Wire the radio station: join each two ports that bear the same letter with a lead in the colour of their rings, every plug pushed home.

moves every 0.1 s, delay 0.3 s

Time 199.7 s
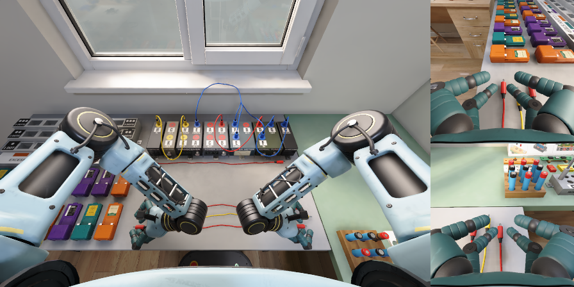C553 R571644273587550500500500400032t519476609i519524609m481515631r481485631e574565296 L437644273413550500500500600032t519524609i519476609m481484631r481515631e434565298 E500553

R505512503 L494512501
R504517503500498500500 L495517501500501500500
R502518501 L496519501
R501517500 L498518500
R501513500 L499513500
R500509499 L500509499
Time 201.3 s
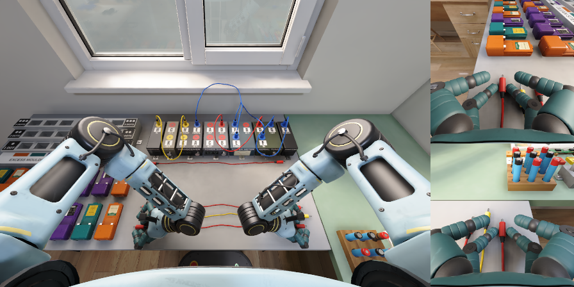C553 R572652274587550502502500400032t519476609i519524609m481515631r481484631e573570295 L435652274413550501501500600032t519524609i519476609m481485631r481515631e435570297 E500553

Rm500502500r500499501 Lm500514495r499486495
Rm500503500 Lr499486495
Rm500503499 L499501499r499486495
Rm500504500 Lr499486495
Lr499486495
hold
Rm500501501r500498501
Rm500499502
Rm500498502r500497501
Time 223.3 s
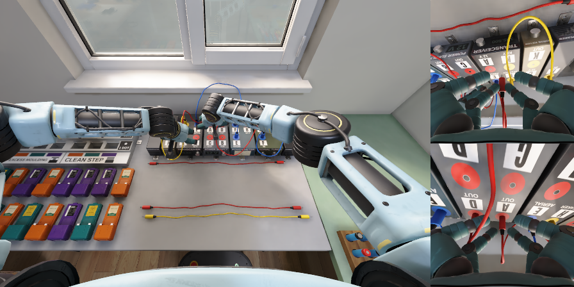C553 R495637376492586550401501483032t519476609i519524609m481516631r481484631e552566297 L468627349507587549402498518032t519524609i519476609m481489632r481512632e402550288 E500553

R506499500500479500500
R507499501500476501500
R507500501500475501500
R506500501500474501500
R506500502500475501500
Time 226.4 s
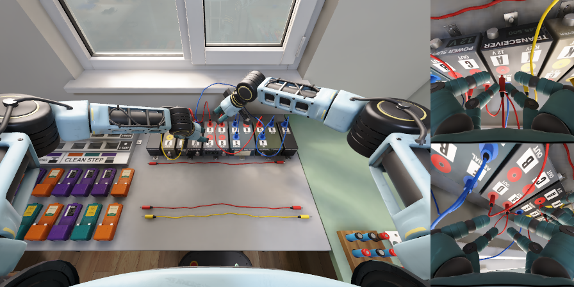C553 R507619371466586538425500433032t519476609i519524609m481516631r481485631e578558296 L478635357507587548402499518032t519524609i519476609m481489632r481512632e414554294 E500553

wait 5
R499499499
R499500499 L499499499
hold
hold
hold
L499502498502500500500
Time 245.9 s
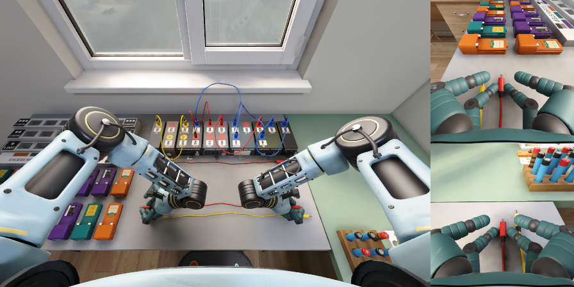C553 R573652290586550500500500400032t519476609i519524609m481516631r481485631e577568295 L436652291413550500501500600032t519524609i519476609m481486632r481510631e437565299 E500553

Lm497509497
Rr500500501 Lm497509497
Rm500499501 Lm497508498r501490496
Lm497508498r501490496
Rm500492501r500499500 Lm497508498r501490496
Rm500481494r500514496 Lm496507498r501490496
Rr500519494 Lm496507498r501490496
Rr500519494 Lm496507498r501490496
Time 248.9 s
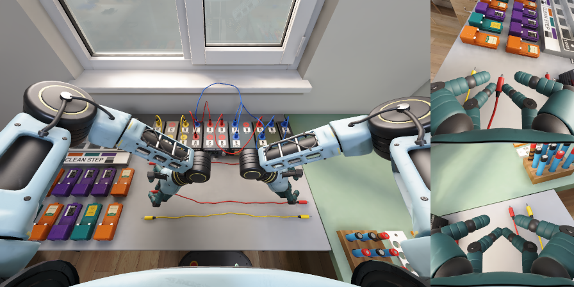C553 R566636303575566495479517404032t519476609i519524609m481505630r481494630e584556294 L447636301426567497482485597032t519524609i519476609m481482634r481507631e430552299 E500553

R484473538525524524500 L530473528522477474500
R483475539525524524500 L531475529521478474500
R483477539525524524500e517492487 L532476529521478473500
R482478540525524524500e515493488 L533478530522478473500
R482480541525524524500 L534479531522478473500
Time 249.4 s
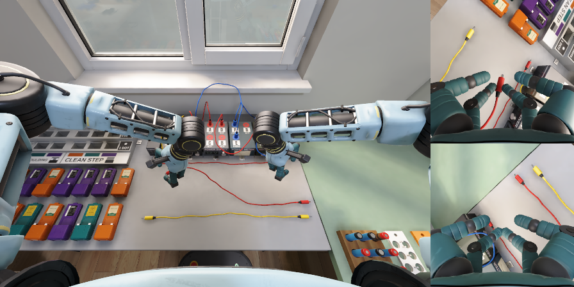C553 R559625318548588501441533427032t519476609i519524609m481505630r481494630e596548288 L460625312455589502446471579032t519524609i519476609m481482634r481507631e419542296 E500553

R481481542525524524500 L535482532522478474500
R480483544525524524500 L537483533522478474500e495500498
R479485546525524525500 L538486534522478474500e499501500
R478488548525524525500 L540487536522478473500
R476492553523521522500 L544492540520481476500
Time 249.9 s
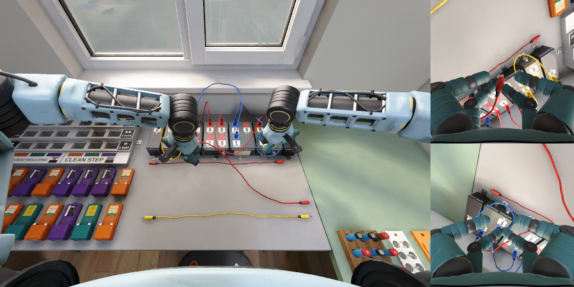C553 R551617335521595521411528463032t519476609i519524609m481505630r481494630e602545283 L474617326486597521416477549032t519524609i519476609m481482634r481507630e412539293 E500553

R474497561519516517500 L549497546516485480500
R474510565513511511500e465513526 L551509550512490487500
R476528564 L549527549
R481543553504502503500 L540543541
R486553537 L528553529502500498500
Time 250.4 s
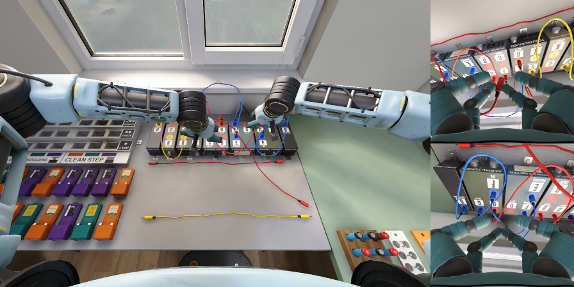C553 R542613357503589546400505497032t519476609i519524609m481505630r481494630e601549285 L492613343507589544402498521032t519524609i519476609m481482634r481507630e416541295 E500553

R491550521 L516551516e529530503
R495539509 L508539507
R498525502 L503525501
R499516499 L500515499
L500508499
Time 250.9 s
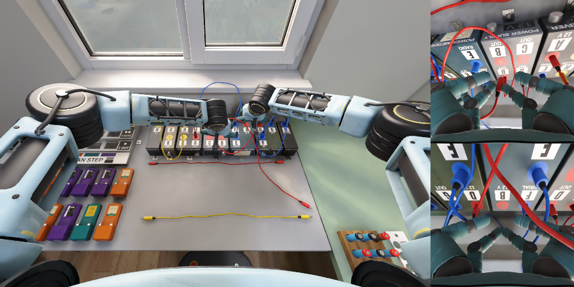C553 R536629375501587549400501501032t519476609i519524609m481505630r481494630e585557293 L505629356510587548401502517032t519524609i519476609m481482634r481507630e433553299 E500553

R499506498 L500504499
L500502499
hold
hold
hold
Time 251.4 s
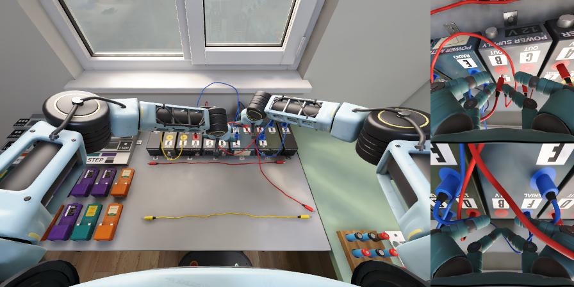C553 R535635376501587550400501500032t519476609i519524609m481505630r481494630e583561294 L506635357510587549402502518032t519524609i519476609m481482634r481507630e436557299 E500553

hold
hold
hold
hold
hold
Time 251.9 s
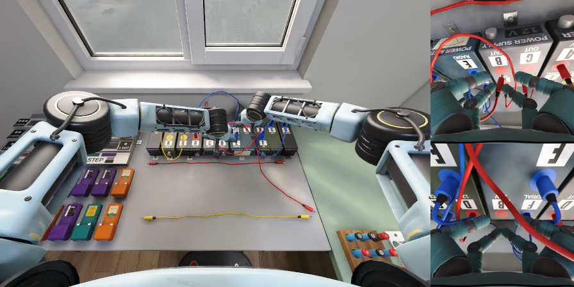C553 R535635375501587550400501500032t519476609i519524609m481505630r481494630e583561294 L506635357510587549402502518032t519524609i519476609m481482634r481507630e436557299 E500553

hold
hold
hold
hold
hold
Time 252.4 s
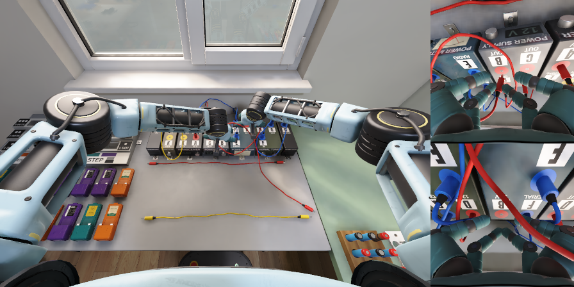C553 R535635375501587550400502500032t519476609i519524609m481505630r481494630e583561294 L506635357510587549402502518032t519524609i519476609m481482634r481507630e436557299 E500553

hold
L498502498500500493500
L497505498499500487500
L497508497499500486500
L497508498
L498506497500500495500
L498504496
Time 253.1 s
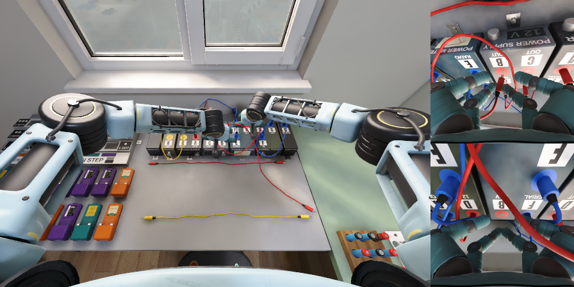C553 R535635375501587550400502500032t519476609i519524609m481505630r481494630e582561294 L505636357517586548402509517032t519524609i519476609m481482634r481507630e434558299 E500553

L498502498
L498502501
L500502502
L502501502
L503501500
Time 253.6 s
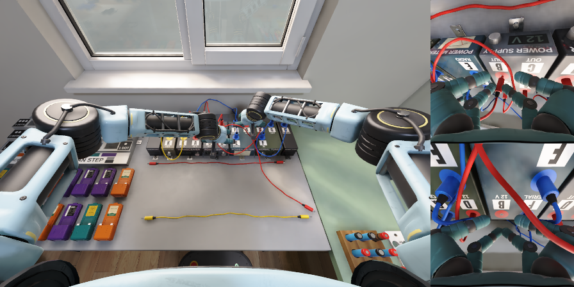C553 R535635376501587550400502500032t519476609i519524609m481505630r481494630e583561294 L505638356522585548403515517032t519524609i519476609m481482634r481506630e430560299 E500553

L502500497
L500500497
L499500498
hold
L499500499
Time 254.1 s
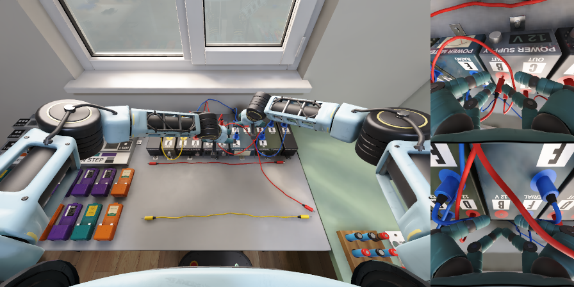C553 R535635376501587550400502500032t519476609i519524609m481505630r481494630e583561294 L505639357522585548403515517032t519524609i519476609m481482634r481506630e431561299 E500553

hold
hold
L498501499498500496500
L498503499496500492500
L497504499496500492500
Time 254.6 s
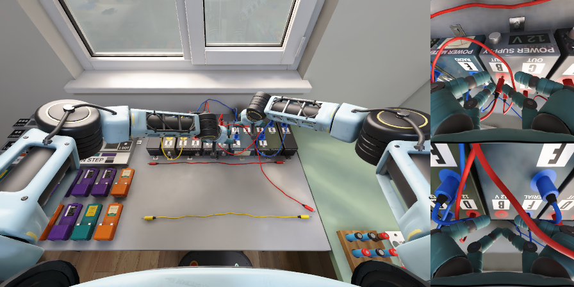C553 R535635376501587550400502500032t519476609i519524609m481505630r481494630e583561294 L505639356522585548403515517032t519524609i519476609m481482634r481506630e430561298 E500553

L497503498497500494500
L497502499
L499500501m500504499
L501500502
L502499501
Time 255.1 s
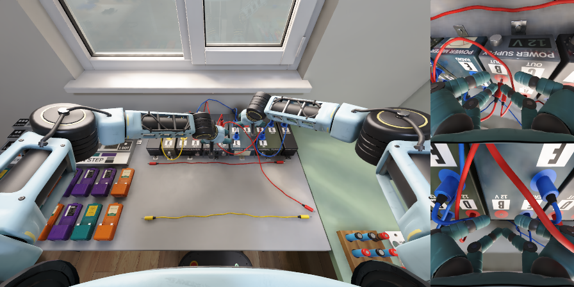C553 R535635376501587550400502500032t519476609i519524609m481505630r481494630e583561294 L505640356529585545404523517032t519524609i519476609m481485633r481504629e428562298 E500553

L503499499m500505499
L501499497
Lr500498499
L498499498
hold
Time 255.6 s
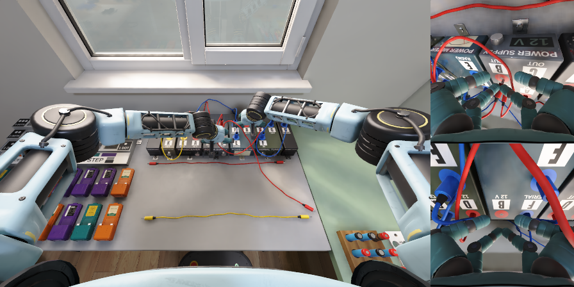C553 R535635376501587550400502500032t519476609i519524609m481505630r481494630e583561294 L505640357529585544404524517032t519524609i519476609m481489633r481503629e428562298 E500553

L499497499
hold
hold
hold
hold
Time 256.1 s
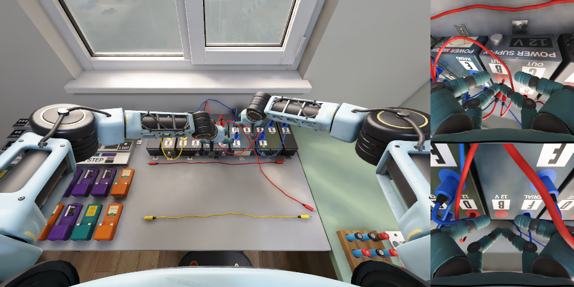C553 R535635375501587550400502500032t519476609i519524609m481505630r481494630e583561294 L505639356529585544404524517032t519524609i519476609m481490633r481503629e427562298 E500553

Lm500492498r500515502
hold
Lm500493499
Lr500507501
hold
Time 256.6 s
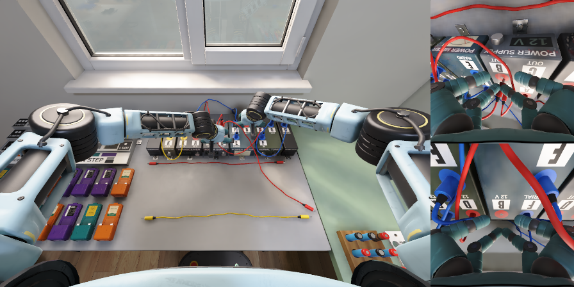C553 R535635375501587550400502500032t519476609i519524609m481505630r481494630e583561294 L505639356529585544404524517032t519524609i519476609m481487632r481508630e427562298 E500553

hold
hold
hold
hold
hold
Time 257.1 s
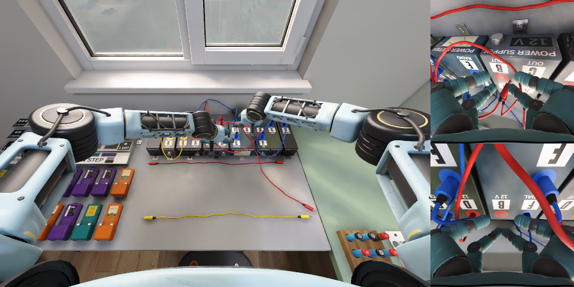C553 R535635375501587550400502500032t519476609i519524609m481505630r481494630e583561294 L505639356529585544404524517032t519524609i519476609m481482631r481518631e427562298 E500553

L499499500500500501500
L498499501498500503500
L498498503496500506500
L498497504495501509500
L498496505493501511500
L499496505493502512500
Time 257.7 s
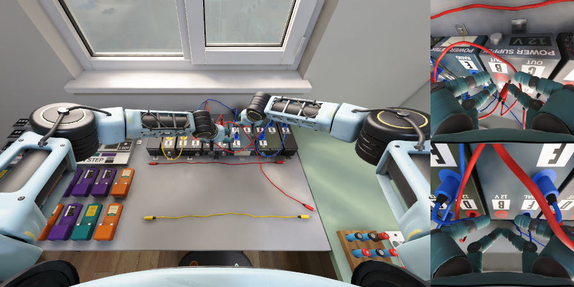C553 R535635376501587550400502500032t519476609i519524609m481505630r481494630e583561294 L504639357528586543404523516032t519524609i519476609m481482631r481518631e428562298 E500553

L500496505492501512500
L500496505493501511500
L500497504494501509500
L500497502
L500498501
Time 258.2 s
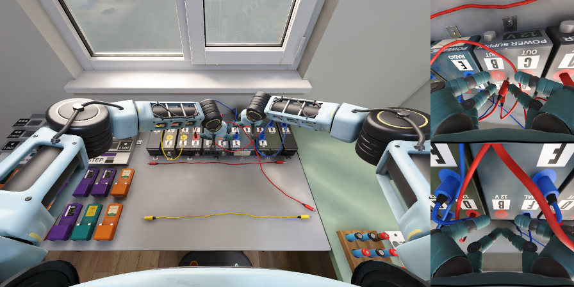C553 R535635375501587550400502500032t519476609i519524609m481505630r481494630e583561294 L504638359515593535402510516032t519524609i519476609m481482631r481518631e435560299 E500553

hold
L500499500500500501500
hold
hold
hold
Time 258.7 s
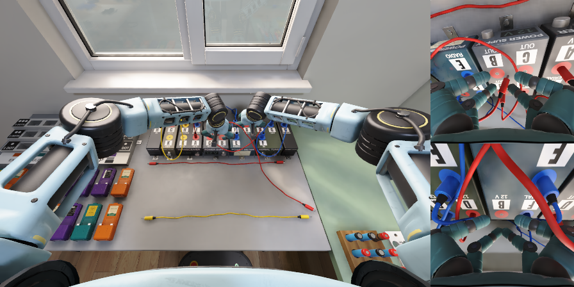C553 R535635375501587550400502500032t519476609i519524609m481505630r481494630e583561294 L504638360509595530402504517032t519524609i519476609m481482631r481518631e441560299 E500553

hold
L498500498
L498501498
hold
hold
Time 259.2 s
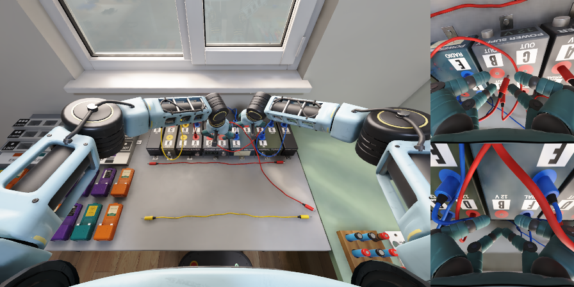C553 R535635375501587550400502500032t519476609i519524609m481505630r481494630e583561294 L504638360509595530402503517032t519524609i519476609m481482631r481518631e442560299 E500553

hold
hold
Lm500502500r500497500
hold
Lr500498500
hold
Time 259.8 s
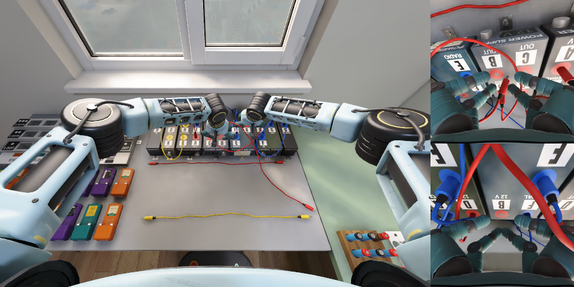C553 R535635375501587550400502500032t519476609i519524609m481505630r481494630e583561294 L504638360509595530402503517032t519524609i519476609m481482631r481518631e441561299 E500553

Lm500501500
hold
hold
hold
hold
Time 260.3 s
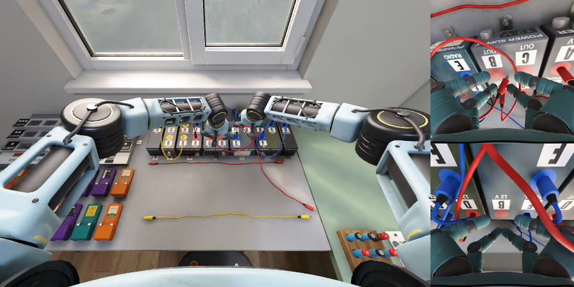C553 R535635375501587550400502500032t519476609i519524609m481505630r481494630e583561294 L504638360509595530402503517032t519524609i519476609m481484631r481516631e441561299 E500553

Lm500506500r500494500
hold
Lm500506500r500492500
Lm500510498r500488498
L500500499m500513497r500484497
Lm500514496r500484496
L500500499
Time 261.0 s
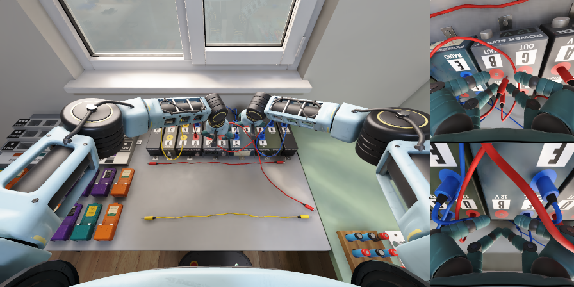C553 R535635375501587550400502500032t519476609i519524609m481505630r481494630e583561294 L504638360509595530402503517032t519524609i519476609m481486632r481514632e441560299 E500553

Lm500515495
hold
hold
hold
L500499498
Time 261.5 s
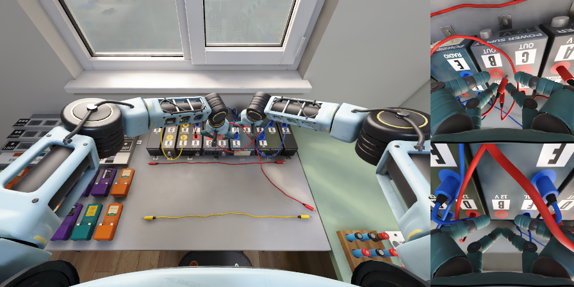C553 R535635376501587550400502500032t519476609i519524609m481505630r481494630e583561294 L504638360508595531402503517032t519524609i519476609m481487634r481513634e441560299 E500553

L500498498
L500496499
L500495499
L499494499
L499495499
hold
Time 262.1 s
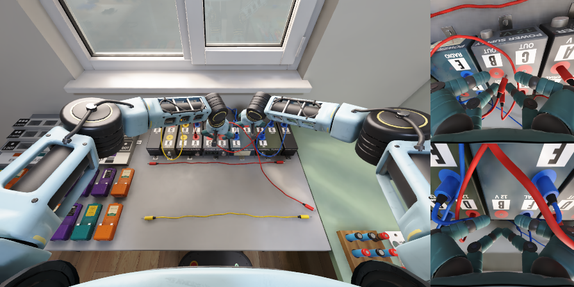C553 R535635376501587550400502500032t519476609i519524609m481505630r481494630e583561294 L504637360508595531402503517032t519524609i519476609m481487634r481513634e441560299 E500553

hold
hold
hold
hold
Lm500510494r500491495
hold
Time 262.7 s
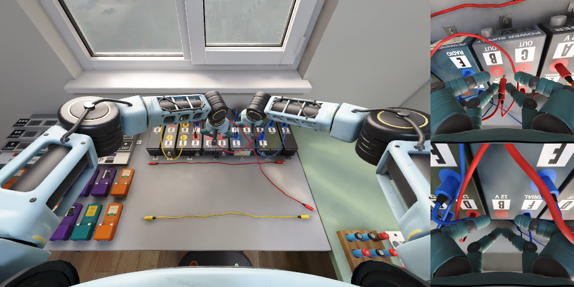C553 R535635375501587550400502500032t519476609i519524609m481505630r481494630e583561294 L504636360509595530402503517032t519524609i519476609m481488633r481512634e441560299 E500553

hold
Lr500490495
Lr500490495
hold
hold
hold
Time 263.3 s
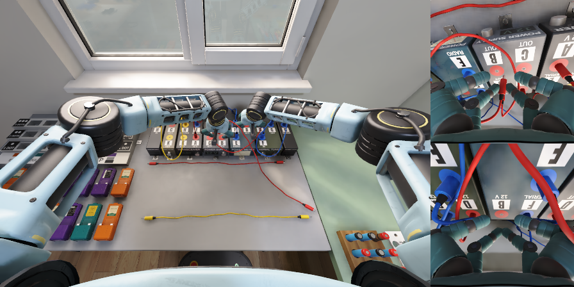C553 R535635375501587550400502500032t519476609i519524609m481505630r481494630e583561294 L504636360509595530402503517032t519524609i519476609m481489631r481513633e441560299 E500553

hold
L500499498501500500500
L501499497502500499500e501496501
L501499496505500498500e496495501
L502500494508500496500
L502501493511499494500
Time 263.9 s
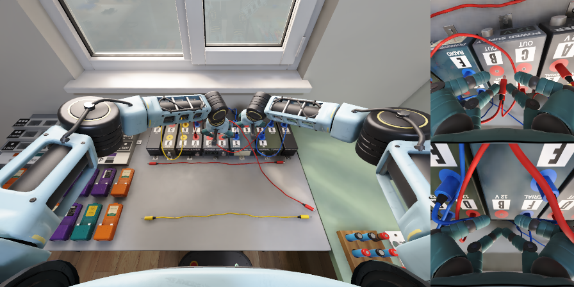C553 R535635375501587550400502500032t519476609i519524609m481505630r481494630e583561294 L504636360509595531402503517032t519524609i519476609m481489631r481514632e441560299 E500553

L503501493513499493500
L503501493514499493500
L504502493514500493500
L504501493512500494500
L503501494510500495500
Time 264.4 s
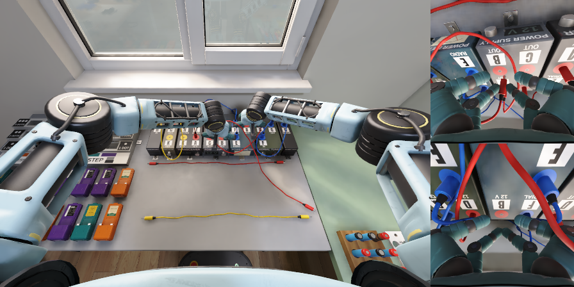C553 R535635375501587550400502500032t519476609i519524609m481505630r481494630e583561294 L505636359514589543402507517032t519524609i519476609m481489631r481514632e437557299 E500553

L503500495507500496500
hold
hold
L500500498
hold
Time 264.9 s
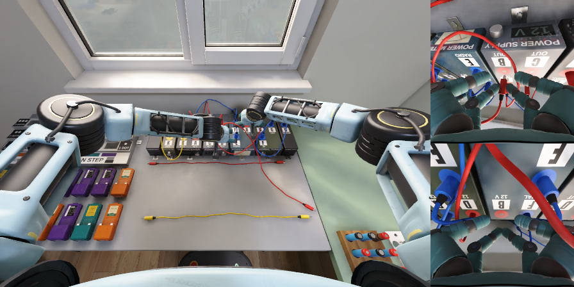C553 R535635375501587550400502500032t519476609i519524609m481505630r481494630e583561294 L507637357520581555402512518032t519524609i519476609m481489631r481514632e433558299 E500553

hold
hold
hold
L499499499
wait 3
L499502499501500499500
L499504498
L499507498501500498500
L500507498
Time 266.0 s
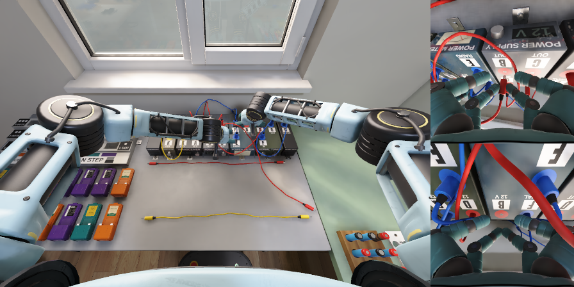C553 R535635375501587550400502500032t519476609i519524609m481505630r481494630e583561294 L507637357520580556402512518032t519524609i519476609m481489631r481514632e432559299 E500553

L499506498500500499500
L499504497
L498502498
L498502500
L500501502
